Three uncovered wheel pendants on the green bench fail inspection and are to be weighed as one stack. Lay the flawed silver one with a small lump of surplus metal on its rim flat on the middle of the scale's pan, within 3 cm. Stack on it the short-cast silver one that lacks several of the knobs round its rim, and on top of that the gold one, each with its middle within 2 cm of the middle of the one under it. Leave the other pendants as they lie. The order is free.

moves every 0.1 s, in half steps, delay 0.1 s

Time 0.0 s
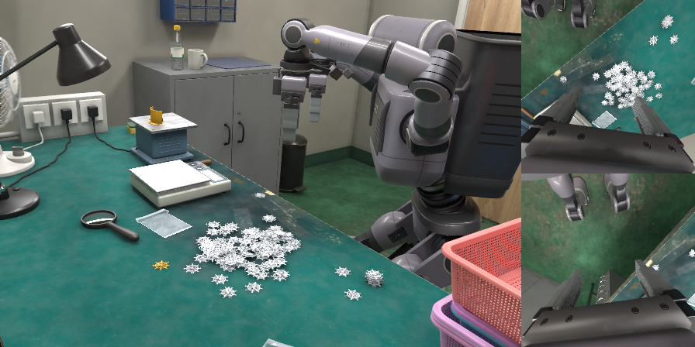C522 R542593592500600500487500401094e557548662 L517580500500600499488499401094e584538476

hold
L501500498
L500500492499500502500
L500500477497502503500
L502502463495504505500e517504492
L503504449495506505500e523504490
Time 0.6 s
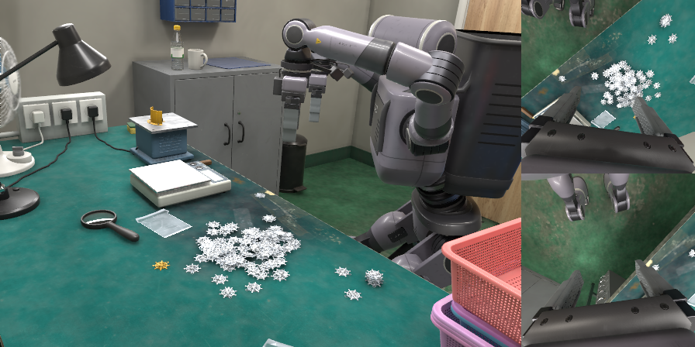C522 R542593592500600500487500401094e557548662 L517580498499600498487498401094e585539475

L507504436492508506500e527508484
L510508424490508508500e532512480
L513512414488510507500e535518476
L517518405486514505500e538524475
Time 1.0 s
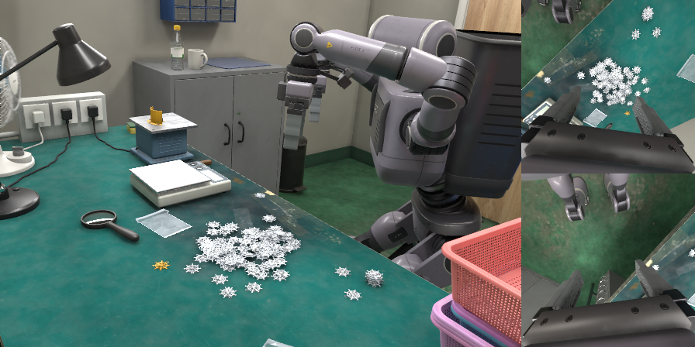C522 R542592592500600500487500401094e557548662 L519581482493599492481491402094e593542470

L521524400487516503500e538528475
L525532399485520500500e538534475
L528540402484522498500e538540473
L529550406485526496500e534546474
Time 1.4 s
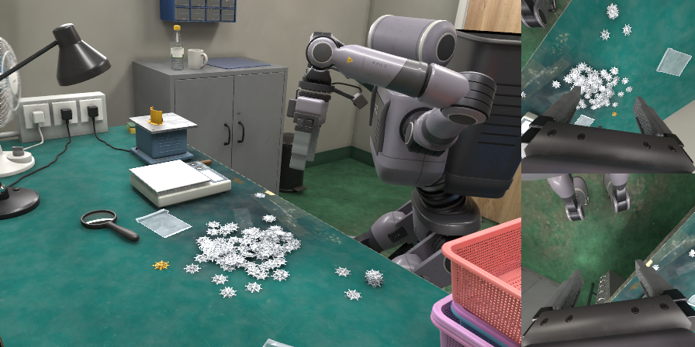C522 R542593592500600500487500401094e557548662 L523586464490598484470482406094e599547466

L526558412483532493500
L523564421484536491500e523552477
L519568430483538487500e516556479
L511572443483542485500e509558482
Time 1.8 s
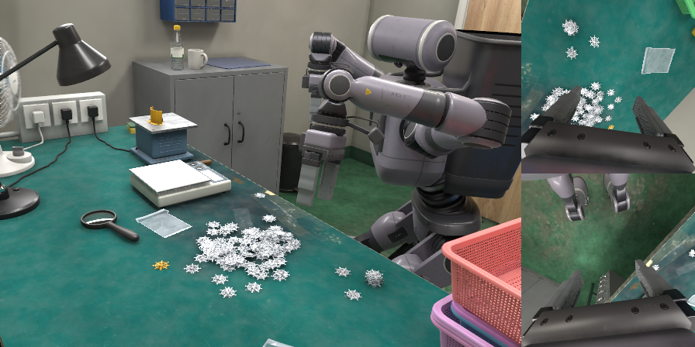C522 R542592592500600500487500401094e557548662 L529600443490596475446474420094e606561459

L502572455482546483500e500554485
L493568465482550483500e493552488
L486564476482550481500e486552490
L477556486480552480500e481546493
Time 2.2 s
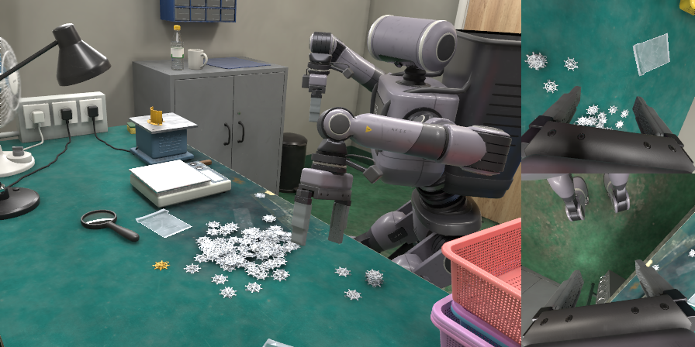C522 R542592592500600500487500401094e557548662 L529615434491594466418474448094e605573456

L470548494480552482500e476538496
L465538499480550482500e474534497
L464530503480548482500e474530497
L462522504479546484500e475522500
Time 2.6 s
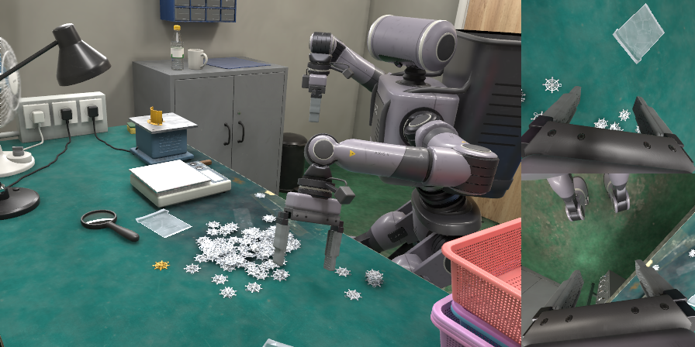C522 R542593592500600500487500401094e557548662 L523624433490590457404481482094e601579456

L463514507479542486500e475516500
L465508507481536487500e477514502
L469504508484530490500
L475502508486524490500
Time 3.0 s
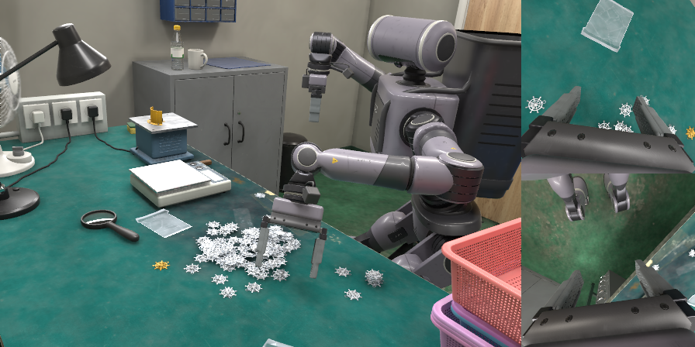C522 R542593592500600500487500401094e557548662 L514627434484584447402493518094e594583457

L480500507489520493500
L484500504493514496500
hold
L498500501498502499500
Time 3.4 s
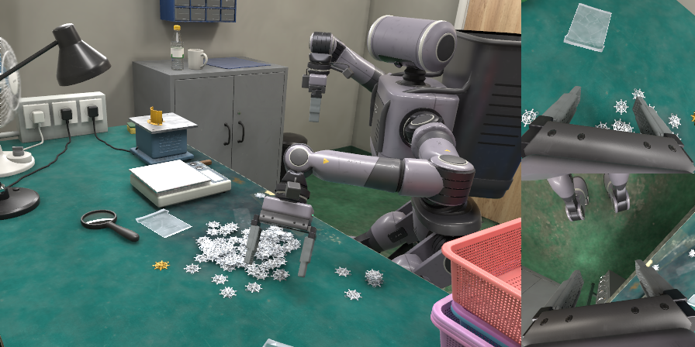C522 R542593592500600500487500401094e557548662 L510628435481581444405500531094e592584457

hold
hold
L498500499500498500466
L485502496500494500500
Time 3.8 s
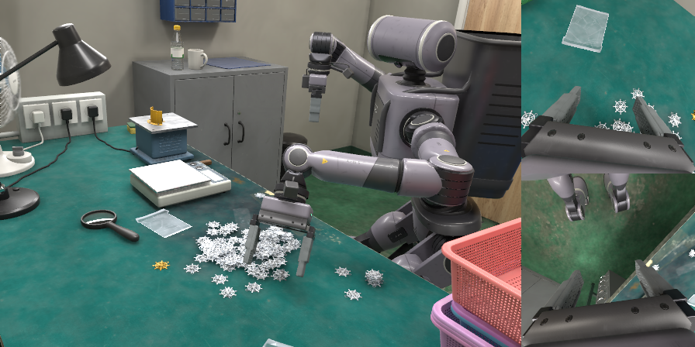C522 R542593592500600500487500401094e557548662 L510628436481580443405500532094e592585457

L469502494500490500500
L451506491502480501500
L440510490502472501500
L437514489502470499500
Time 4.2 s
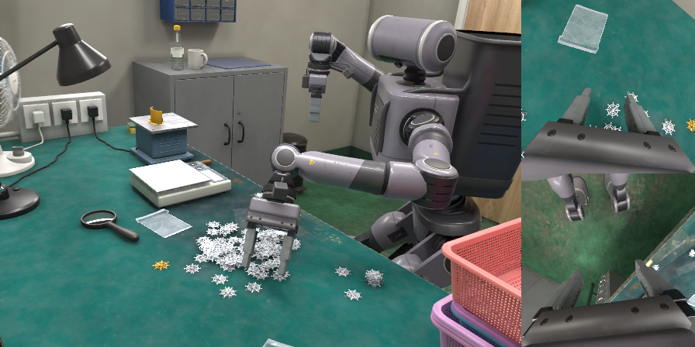C522 R542592592500600500487500401094e557548662 L504628434486581442403500523060e583588459

L439516490501474498500
L450514493500484500500
L466512495499492502500
L483506495
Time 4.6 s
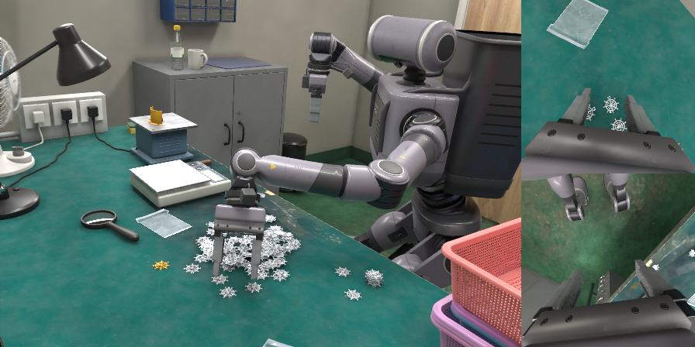C522 R542593592500600500487500401094e557548662 L490632432498581442400500505060e563593471

hold
L500500500
hold
L500504500498500499484
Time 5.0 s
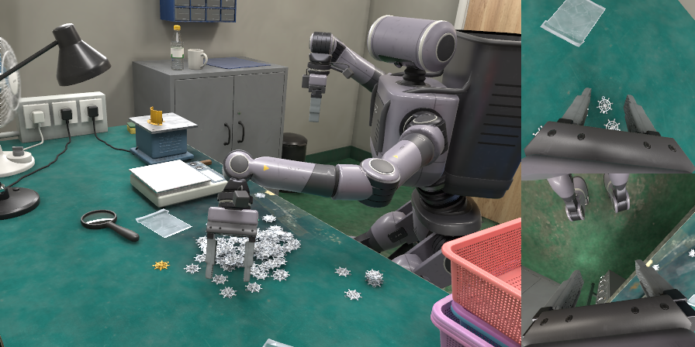C522 R542593592500600500487500401094e557548662 L489632432497581442400500504060e562594471

L500516500
L500530500
L500534500
L500528500
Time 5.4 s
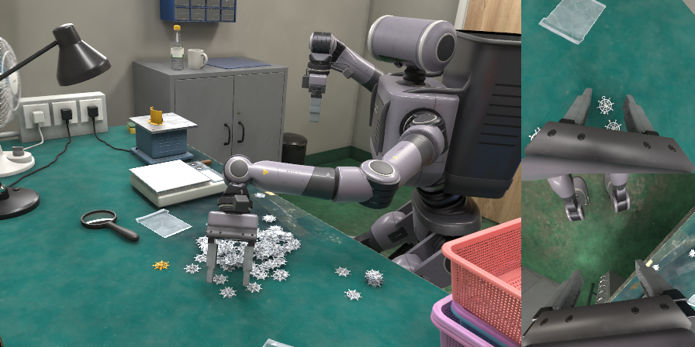C522 R542593592500600500487500401094e557548662 L489636432498581441400500504045e562595471

L500522500
L500518500
hold
L500512500
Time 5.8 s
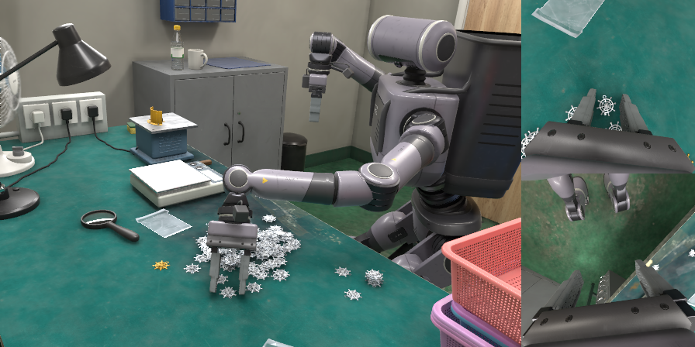C522 R542592592500600500487500401094e557548662 L489640432497580440400500504044e562596472

L500512500502500499460
L500512500502500499460
L500512500502500501460
hold
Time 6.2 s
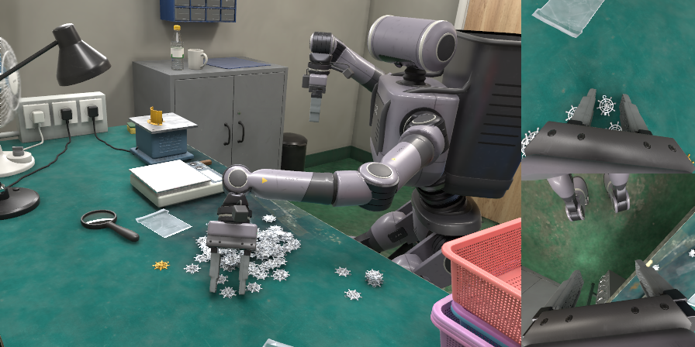C522 R542593592500600500487500401094e557548662 L489640432498581441400500504044e562596472

L496512501501500502467
hold
L496504501
L496488501
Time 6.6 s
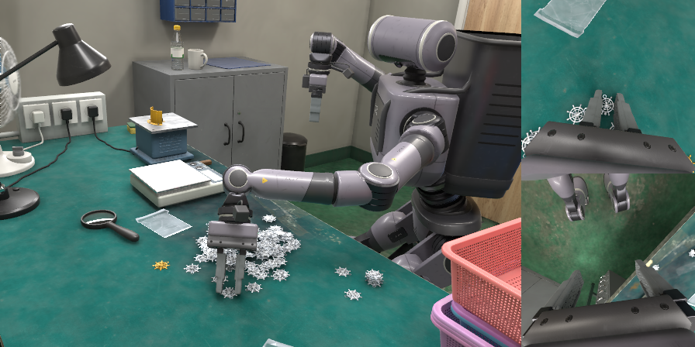C522 R542592592500600500487500401094e557548662 L490640432498581441400501503024e562596472

L498472499
L502462499
L500472500
L500488500
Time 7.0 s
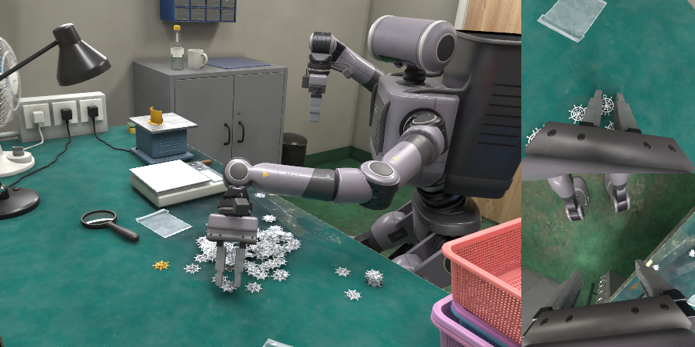C522 R542592592500600500487500401094e557548662 L489634432498581441400500504024e562594471

hold
hold
hold
L492492514500502500500
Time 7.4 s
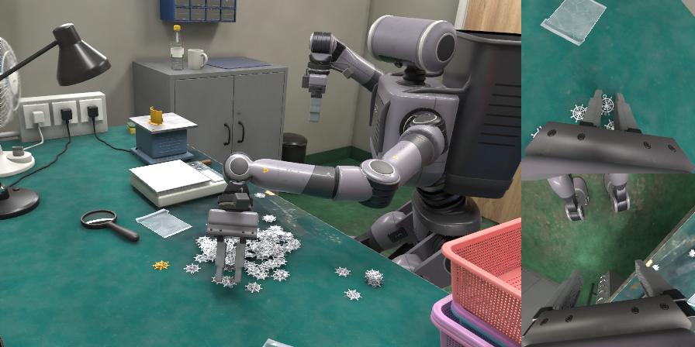C522 R542592592500600500487500401094e557548662 L489633432498581441400500504024e562594471

L483484533500504500500
L472474557500510500500
L464468571500518500500
L459462582500524500500
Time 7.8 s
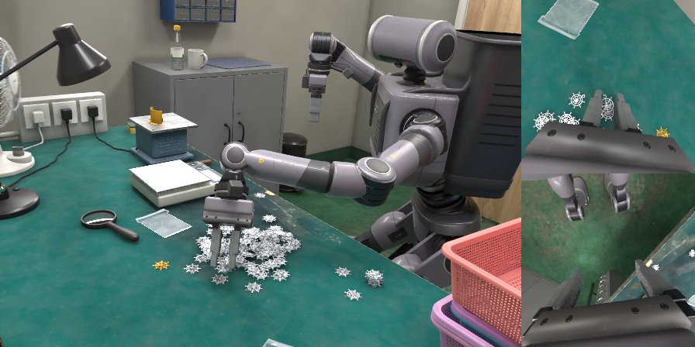C522 R542593592500600500487500401094e557548662 L484628443493581442401500511024e559593473

L458462588500528500500
L456464588500534500500e479484515
L456468586500536500500e481486516
L459474582500536500500
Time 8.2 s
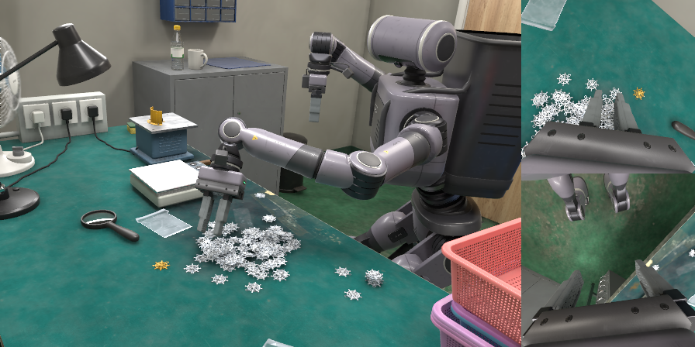C522 R542592592500600500487500401094e557548662 L475620462480581445406500535024e555591477

L459480582500536500500
L460482578500536500500
L462486579500536500500
L462492579500536500500
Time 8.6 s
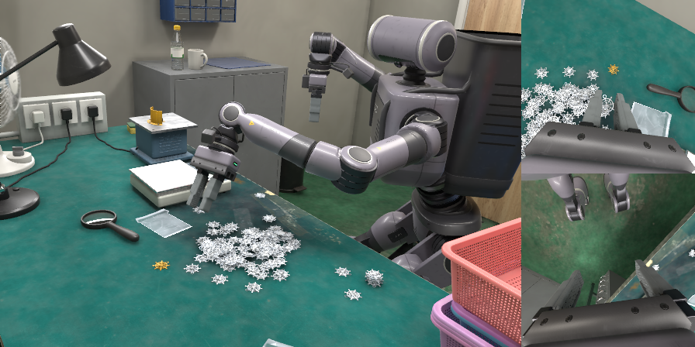C522 R542593592500600500487500401094e557548662 L466617480466581452419500559024e550591482

L461494577500536500500
L461496577500536500500
L463498577501534502500
L462500581501536502500
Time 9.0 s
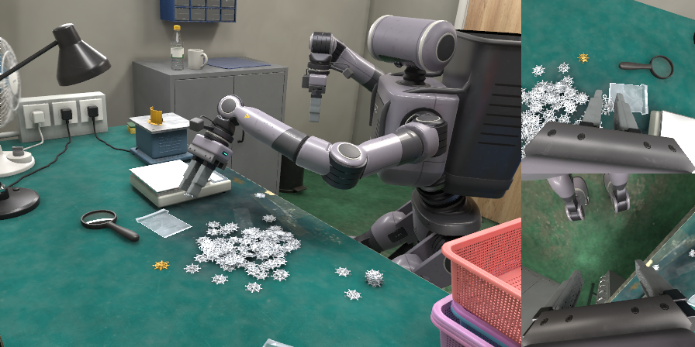C522 R542593592500600500487500401094e557548662 L458616497454581463437500578024e546591487

L461500583500536500500
L458500586500536500500
L458500588500536500500
L456502594500534500500
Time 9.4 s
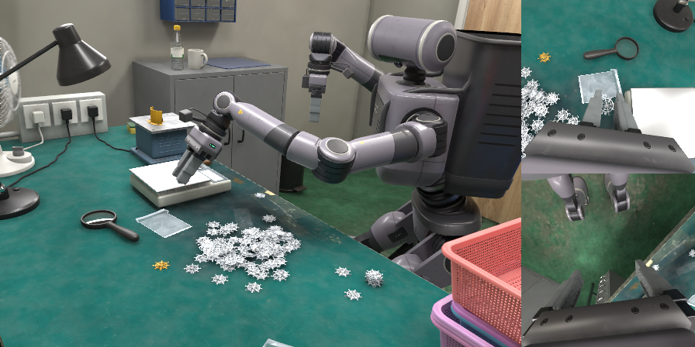C522 R542593592500600500487500401094e557548662 L450616516446581477460500592024e541590496

L455502598499532502500
L457506598501530502500
L458514596502526501500
L460526587500516500500
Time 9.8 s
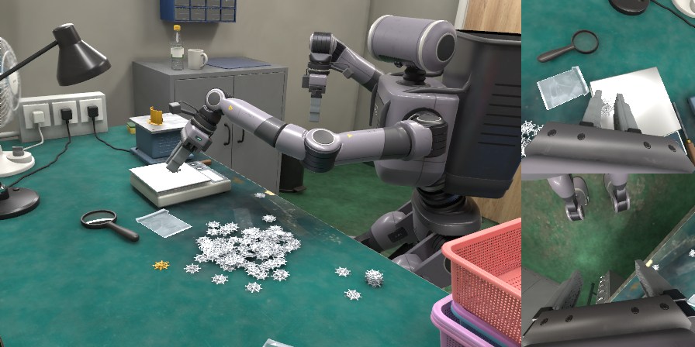C522 R542593592500600500487500401094e557548662 L441617534443581488480500598024e536590507

L466536572
L478536544499502502500
L490532522
L495526509
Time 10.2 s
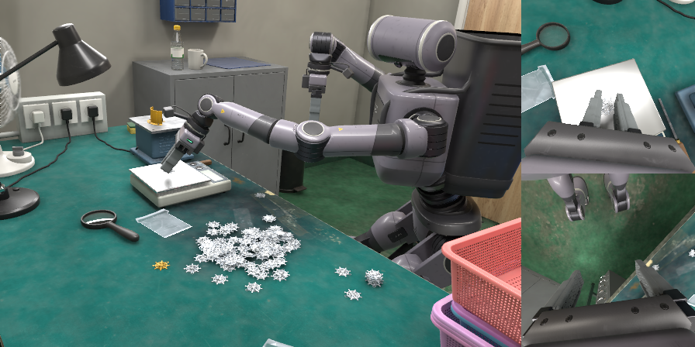C522 R542593592500600500487500401094e557548661 L435624547442581491485500599024e533589523

L497518503
L500510500
hold
hold
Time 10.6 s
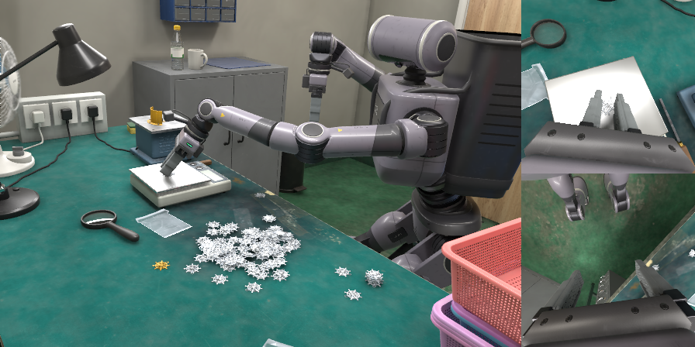C522 R542592592500600500487500401094e557548662 L435626548441580491485500599024e533591524

L500506500501500498520
L500502500
hold
L502498499
L507484498
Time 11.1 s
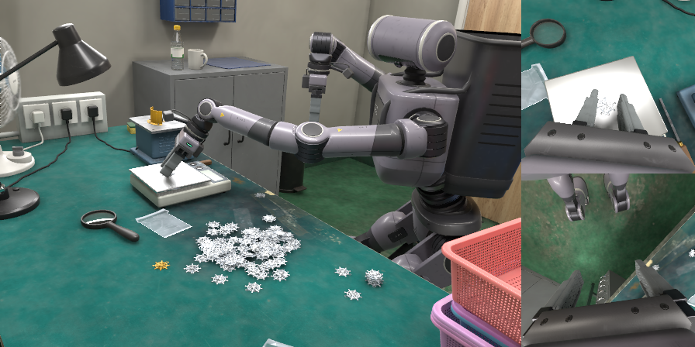C522 R542593592500600500487500401094e557548662 L435626548442581491485500599044e533591524

L515464500500500500518
L539456500e505490450
L564458501
L589472501501498498500
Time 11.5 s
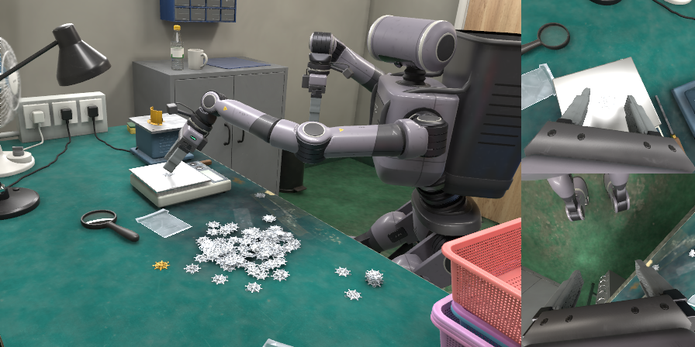C522 R542593592500600500487500401094e557548662 L441619548442581491485501599062e534589514

L603486501
L610494500500496500500
L612500501
L611504503501498498500
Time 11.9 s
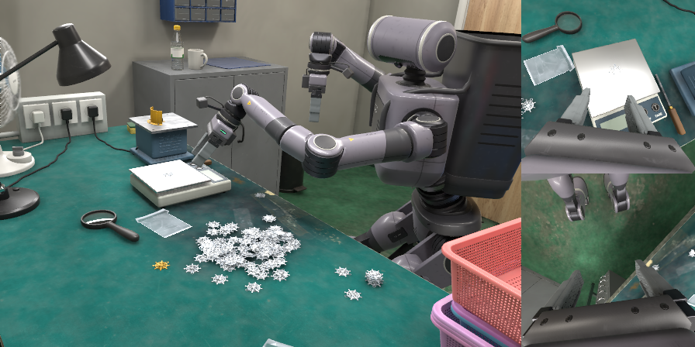C522 R542593592500600500487500401094e557548662 L463616548441580490483500599062e540593499

L610512500499496498500
L607524502
L603538503501498498500
L591552501501498498500
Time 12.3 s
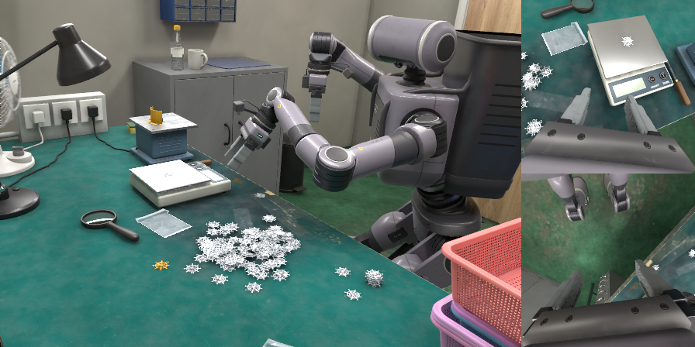C522 R542593592500600500487500401094e557548662 L486619549441580489482500598062e545597490

L577562500
L554556500499498498500
L533542501501498498500
L516524502
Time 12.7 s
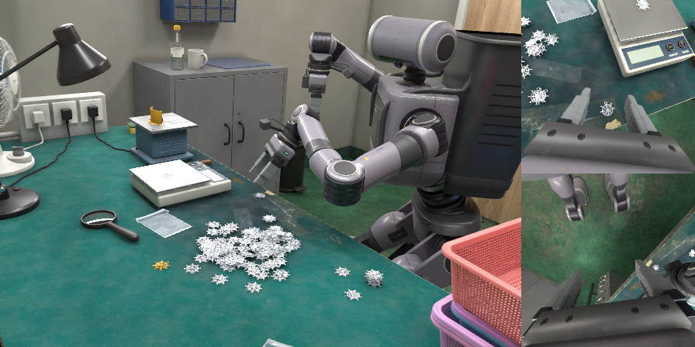C522 R542593592500600500487500401094e557548662 L501630549442581488480500598062e549603486

L506510500
hold
L500500500
L499500502500500500482
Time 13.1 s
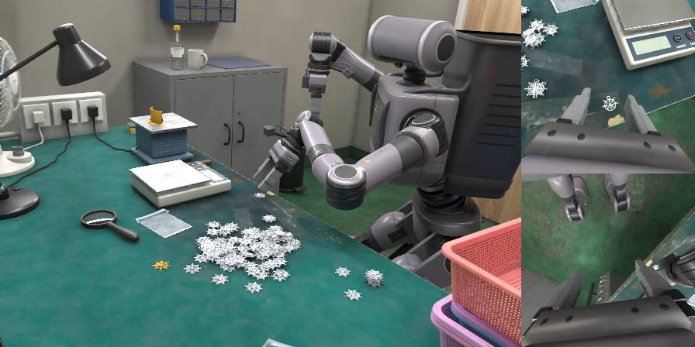C522 R542593592500600500487500401094e557548662 L502633549442581488480500598062e550603486

L496512507
L493524511
L495530511
L498530506
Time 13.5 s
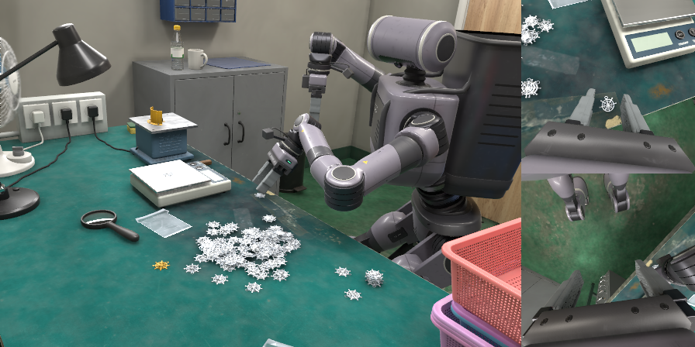C522 R542593592500600500487500401094e557548662 L501636550442581488480500598044e549604487

L499526502
L498520499
L500512500
L500510500
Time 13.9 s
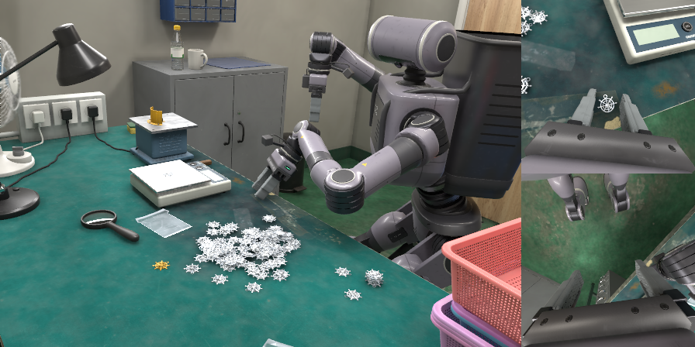C522 R542592592500600500487500401094e557548662 L501640551442580488480500598044e550607488

L500510500501500498460
L500510500501500498460
L500510500501500498460
hold
L500510500502500499490
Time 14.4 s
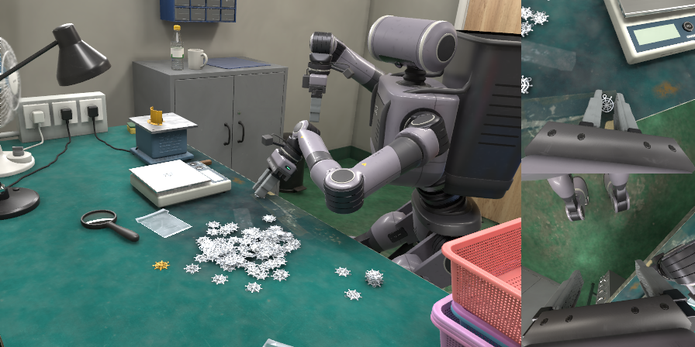C522 R542593592500600500487500401094e557548662 L501640551442581488480501598024e549607488

L500510500501500498490
L500504500501500498490
L500490500
L500474500
L500464500
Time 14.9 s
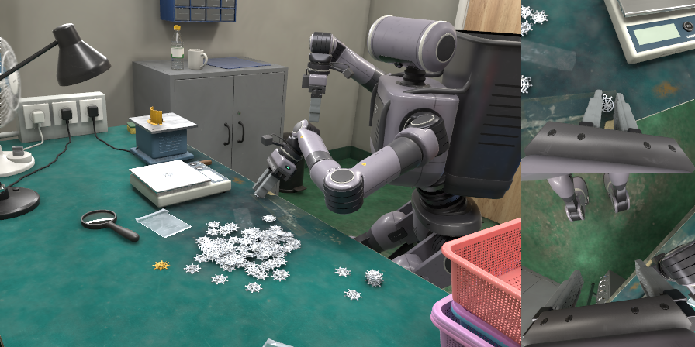C522 R542593592500600500487500401094e557548662 L501639551443581488480500598024e549606488

L500470500
L500486500
hold
hold
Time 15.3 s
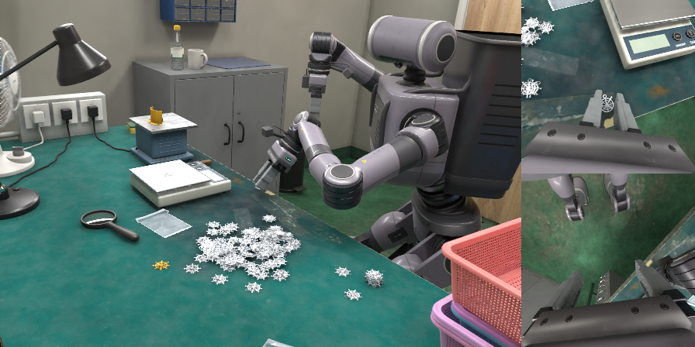C522 R542592592500600500487500401094e557548661 L501634551443581488480500598024e548604488

hold
hold
L487484501500502500500
L473468499
L455452498
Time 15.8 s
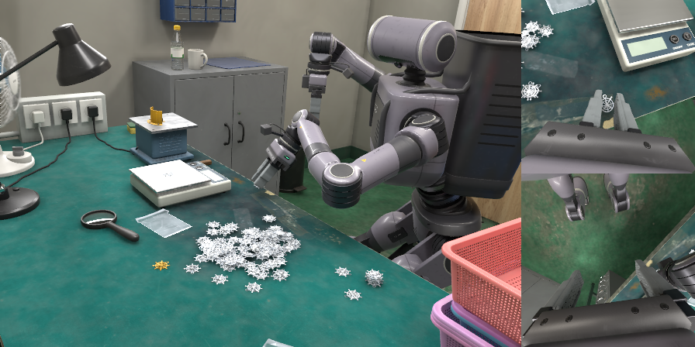C522 R542593592500600500487500401094e557548661 L498630551443581488481500598024e547602489

L438444498502502501500
L422442498
L412448497499502502500
L404460497499502502500
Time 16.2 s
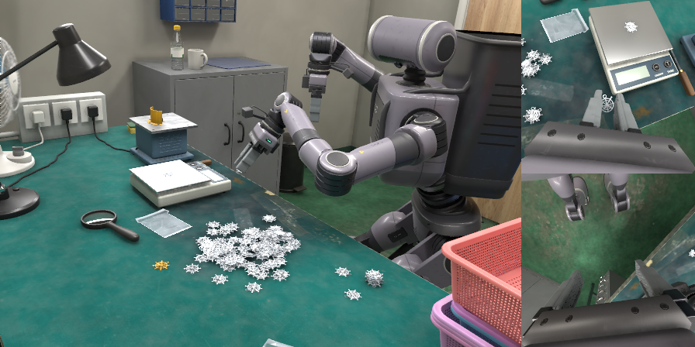C522 R542593592500600500487500401094e557548661 L485620550443581489481500598024e544598492

L400472496499504502500
L396484495
L393496496501502502500
L393506496501502502500
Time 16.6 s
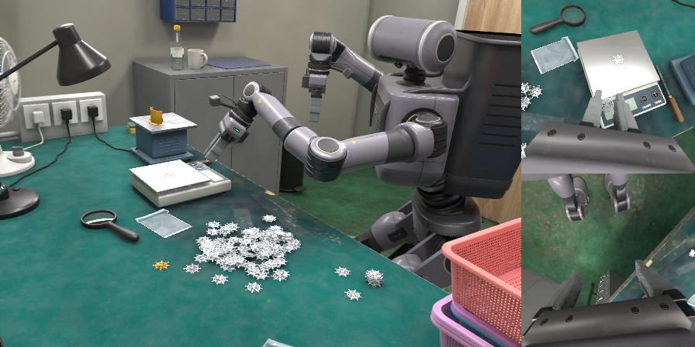C522 R542593592500600500487500401094e557548661 L460615549442581490483500599024e537592504

L396512495
L404522495499502502500
L418534497
L443538497
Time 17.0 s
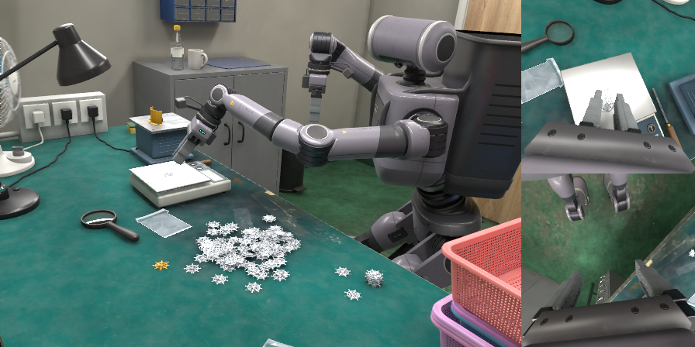C522 R542593592500600500487500401094e558548661 L440619549442581491485500599024e533589519

L467534499
L485528500
L496520501
L500510500
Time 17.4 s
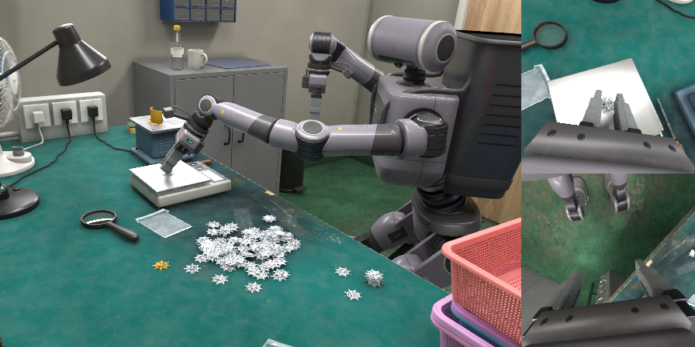C522 R542593592500600500487500401094e557548661 L435625548442581491485500599024e533590525

L500502500
hold
hold
L500500500500500500520
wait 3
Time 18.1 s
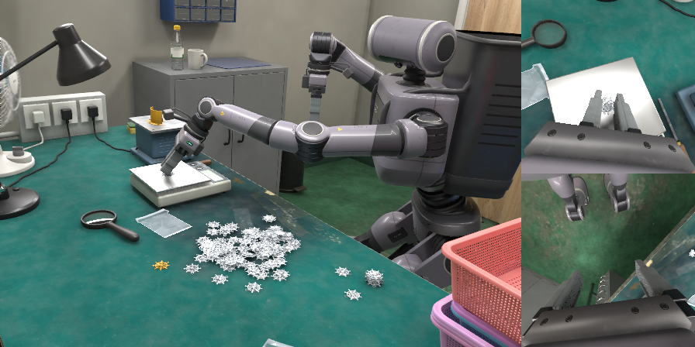C522 R542593592500600500487500401094e557548662 L435625548442581491485500599024e533590524

hold
hold
L500496500
L501482496
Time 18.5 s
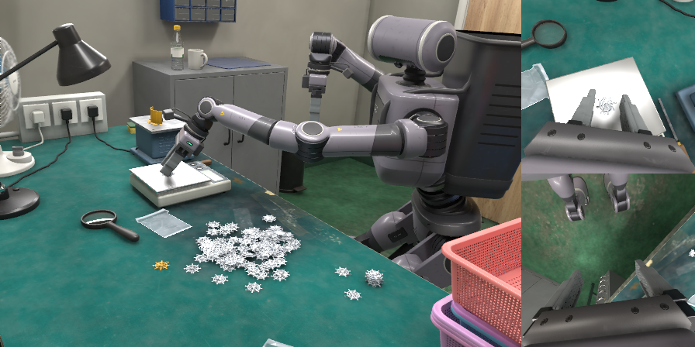C522 R542593592500600500487500401094e557548662 L435625548442581491485500599044e533590524

L502464486500500500518
L507456456500498500500
L513458427501496498500
L517472405500494500500
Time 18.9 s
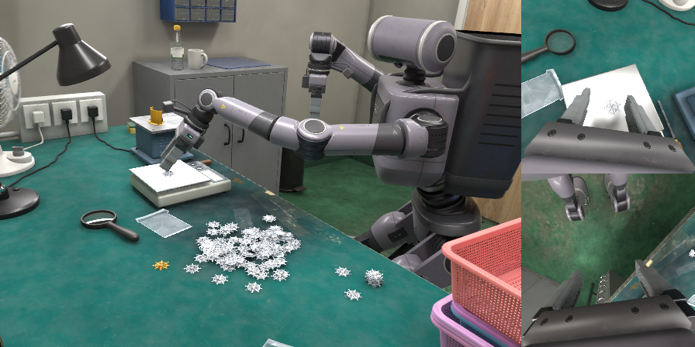C522 R542593592500600500487500401094e557548661 L436618542442581490484500599062e533588521

L517484397500490500500
L519496391500488500500
L519498391500488500500e524498432
L519504389500488500500
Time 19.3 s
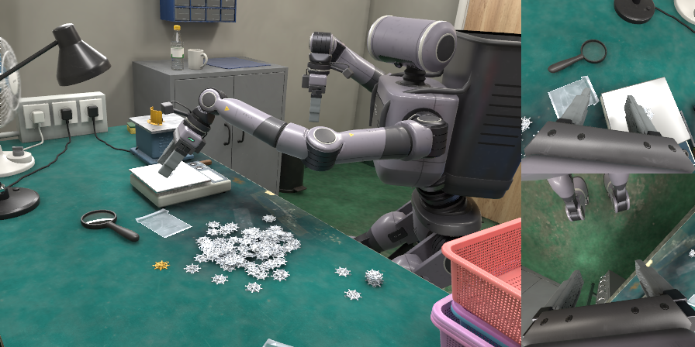C522 R542593592500600500487500401094e557548662 L440615517443581485476500597062e538588502

L517506391500488500500
L518514393501486498500
L518518393500486500500
L518524393500486500500
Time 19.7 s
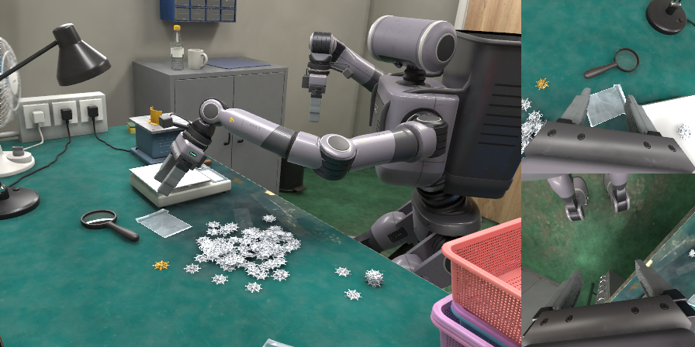C522 R542593592500600500487500401094e557548662 L444617493445581480466500594062e543589491

L518530395500488500500
L517538399500488500500
L518544401500490500500
L517544407500492500500
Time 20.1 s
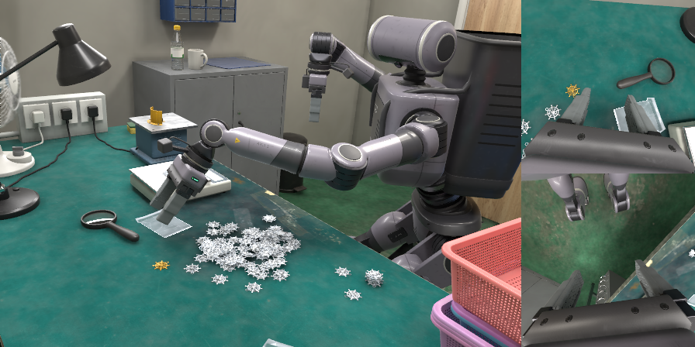C522 R542593592500600500487500401094e557548662 L448625471447581476458500591062e548592485

L514540415500492500500
L511530437
L507522458
L503510480
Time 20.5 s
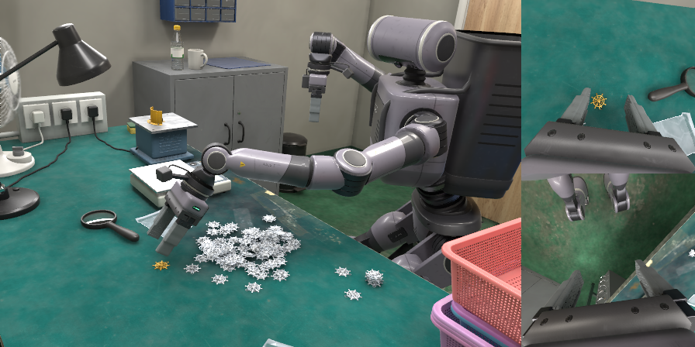C522 R542593592500600500487500401094e557548662 L450631457448581474455500589062e550593483

hold
hold
hold
L500516492500496500482
L499530487499492502500
